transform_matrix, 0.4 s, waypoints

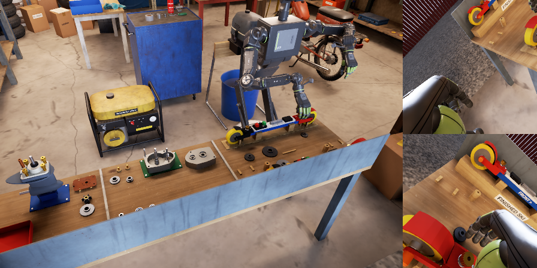R 544 -126 105, 0 0 -100, 100 0 0, 49, tips 12 12 125, 21 77 126, 3 76 125, -13 77 122, -28 79 109. L 400 287 224, 0 -1 -100, -96 27 0, 23, tips 15 -21 125, 15 -73 126, 6 -43 74, -10 -40 66, -21 -39 59. Base. Camera 1605 -1225 1089, -71 30 -64, 37 93 1
right matrix: -0.003 1.000 0.000 0.544 1.000 0.003 0.004 -0.126 0.004 0.000 -1.000 0.105; gripper: 0.049; thumb: 0.012 0.012 0.125; index: 0.021 0.077 0.126; middle: 0.003 0.076 0.125; ring: -0.013 0.077 0.122; little: -0.028 0.079 0.109
left matrix: -0.266 -0.964 0.001 0.400 -0.964 0.266 -0.011 0.287 0.010 -0.004 -1.000 0.224; gripper: 0.023; thumb: 0.015 -0.021 0.125; index: 0.015 -0.073 0.126; middle: 0.006 -0.043 0.074; ring: -0.010 -0.040 0.066; little: -0.021 -0.039 0.059
base: 0.000 0.000 0.000

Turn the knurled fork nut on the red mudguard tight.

right matrix: -0.002 1.000 -0.001 0.541 1.000 0.002 0.004 -0.122 0.004 -0.001 -1.000 0.105; gripper: 0.044; thumb: 0.015 0.018 0.125; middle: 0.003 0.077 0.125; little: -0.028 0.078 0.109
left matrix: -0.266 -0.964 0.002 0.400 -0.964 0.266 -0.011 0.286 0.010 -0.005 -1.000 0.224; gripper: 0.022
